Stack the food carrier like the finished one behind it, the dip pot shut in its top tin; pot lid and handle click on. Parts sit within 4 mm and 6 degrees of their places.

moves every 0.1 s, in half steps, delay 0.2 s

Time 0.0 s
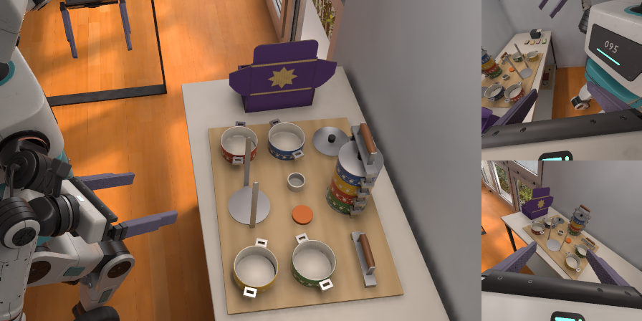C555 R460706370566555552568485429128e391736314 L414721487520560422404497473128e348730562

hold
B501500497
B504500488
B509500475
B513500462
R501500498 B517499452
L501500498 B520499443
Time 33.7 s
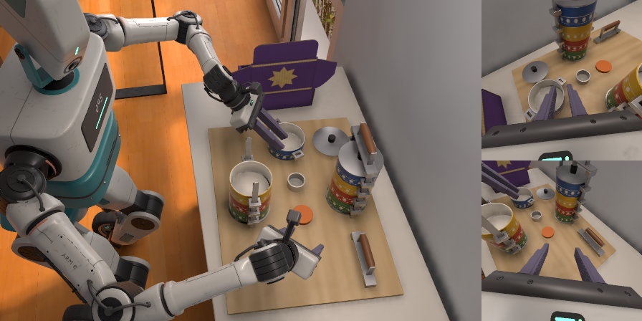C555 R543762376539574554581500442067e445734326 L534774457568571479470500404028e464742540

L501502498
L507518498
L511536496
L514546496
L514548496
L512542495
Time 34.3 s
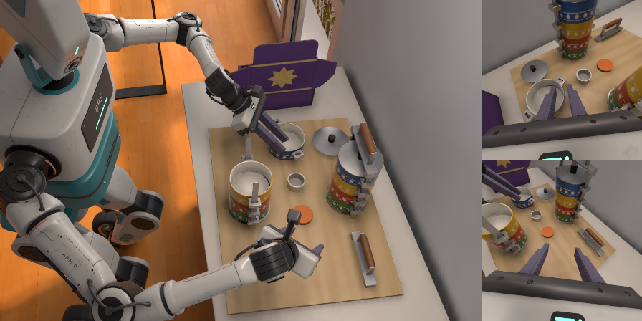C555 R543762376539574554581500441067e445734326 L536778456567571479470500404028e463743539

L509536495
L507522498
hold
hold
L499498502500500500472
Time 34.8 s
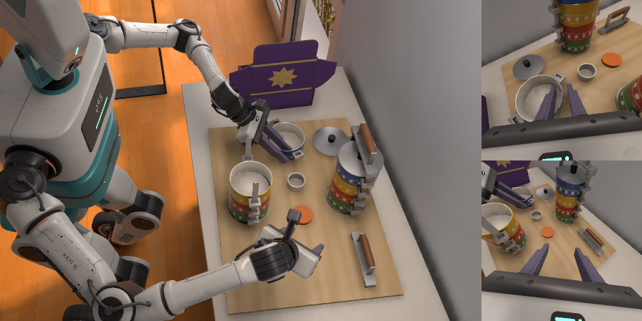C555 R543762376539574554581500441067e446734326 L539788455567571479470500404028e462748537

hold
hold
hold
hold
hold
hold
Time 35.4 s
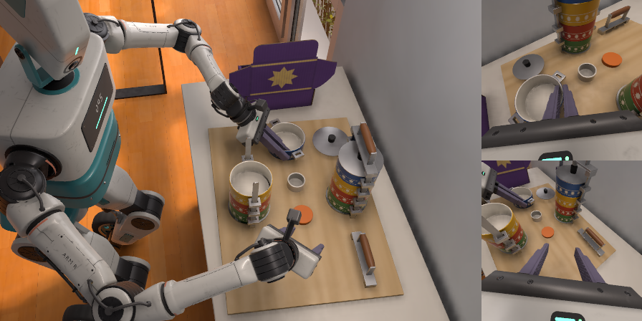C555 R543762376539574554581500441067e445734326 L539788455567571479470500405008e462748538

hold
L500478500e506484502
L500454500
L498426499
L498408496
L495396491
L490396484
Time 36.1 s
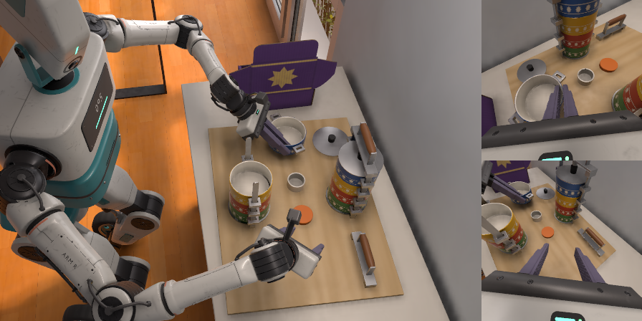C555 R543762376539574554581500441067e445733326 L539779456567571479470500404008e464743538

L483402473500506500500
L477408459500512500500
L468416447500514500500
L462424437501514498500
L457432430501516498500e527458452
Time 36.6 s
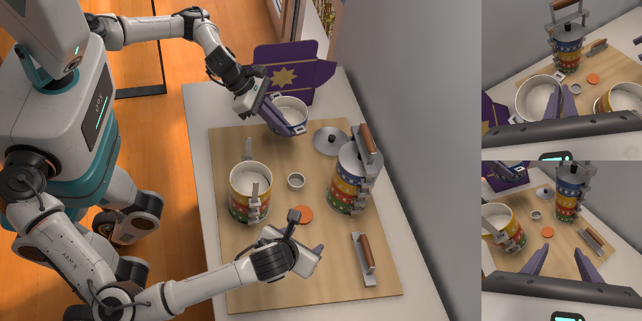C555 R543762376539575554581500441067e445733326 L535752450566571476466500406008e471732533

L454436427500516500500e524456452
L454440425500516500500
L452444423500516500500
L450452419500516500500
L447458417498516499500
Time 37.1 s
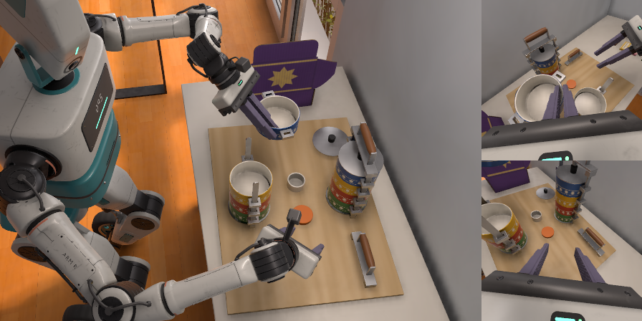C555 R543762376539575554581500441067e446734326 L523734431562571467453500412008e478721519

L446468415498516499500
L448484419500516500500
L464528441500510500500
L480566468
L492570488
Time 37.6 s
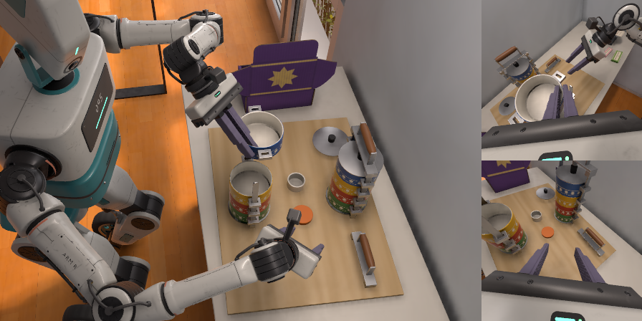C555 R543762376539575554581500441067e446734326 L509724408557571458441500419008e481713501

L497552497
L498526499
L500508500
hold
hold
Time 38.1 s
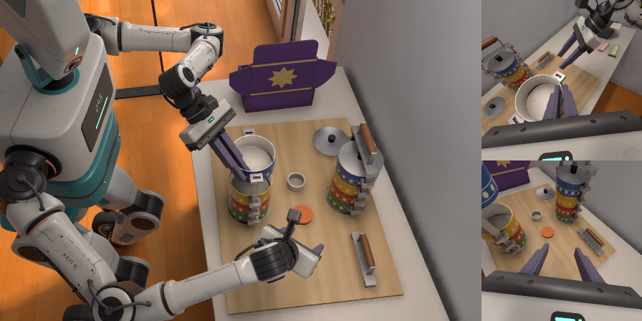C555 R543762376539574554581500441067e445734326 L506738404556571457440500420008e481721500

hold
L500502500
L500508500501502498500
L499516502
L499520502
L498528499
L498536499
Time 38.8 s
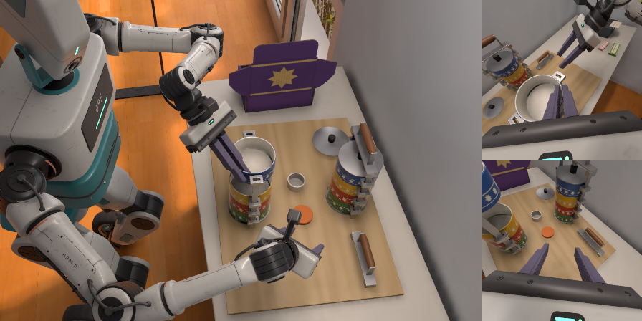C555 R543762376539574554581500441067e446734326 L506740404556571457439500421008e481722501

L500542500
L500546503
L502538501
L500528500
L498514499
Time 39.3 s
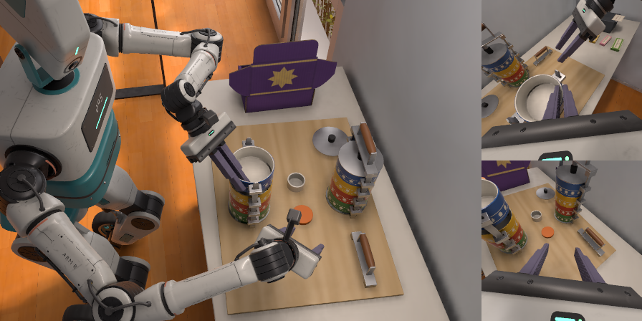C555 R543762376539574554581500441067e446734326 L506750404556571457439500421008e480728503

L498506499500500500513
L500504500
hold
hold
hold
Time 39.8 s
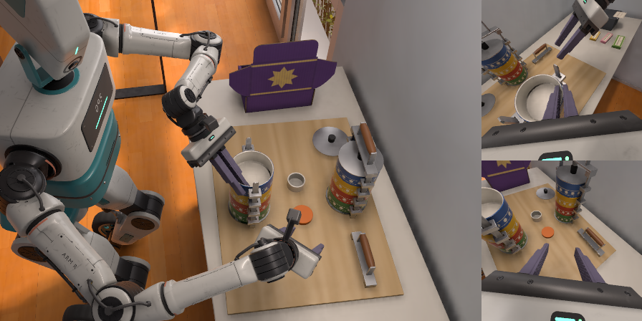C555 R542762376539574554581500441067e445734326 L506754404556571457439500421008e480730503

hold
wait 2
R500510516500498500507 L500480500
R503520534500494500500 L500458500500500500525
R508532553500490500500 L499434502
R510542566500488500500 L499422507
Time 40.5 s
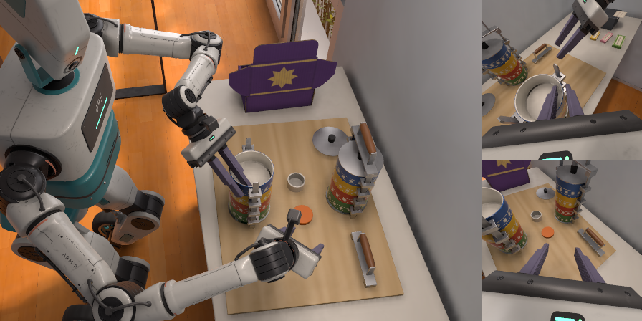C555 R543763377539574554581500442067e446734326 L506753404556571457439500421021e480729503

R508548577500486500500 L494442532
R507548579500486500500 L484476560
R508548577500486500500 L462500573
R509544570501486498500 L442512569
R506534555501490498500 L430516561
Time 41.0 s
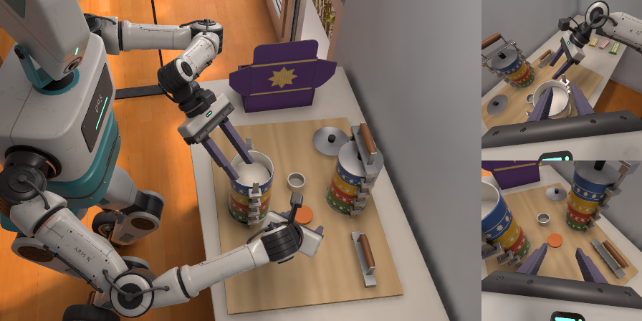C555 R545774395532575559588500452074e452738336 L504738410556571457439501421046e480722507

R503522537500494500500 L431516554
R502512520 L444512542e494494526
L458508528e496476523
L478504513e498480514
Le499488504
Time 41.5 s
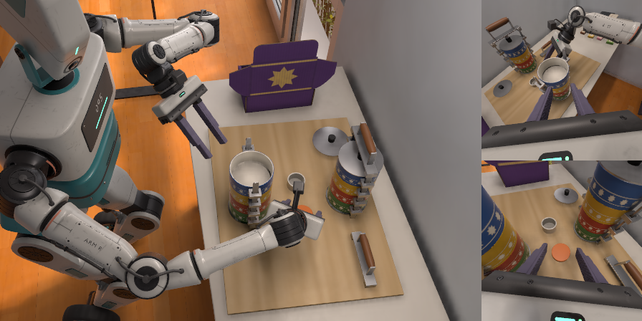C555 R546782408527574561591500459074e457741345 L488741426556570457439500421046e478724518

hold
hold
R503518505
R505536512
R507542516
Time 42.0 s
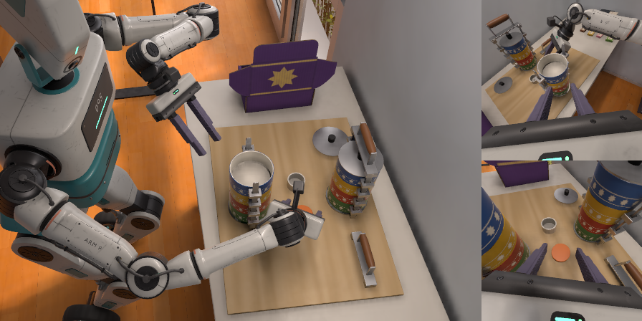C555 R546782408527574561591500459074e456741345 L485742428556571457439501421046e478721520

R507536514
R504522508
hold
hold
R500500500500500500460
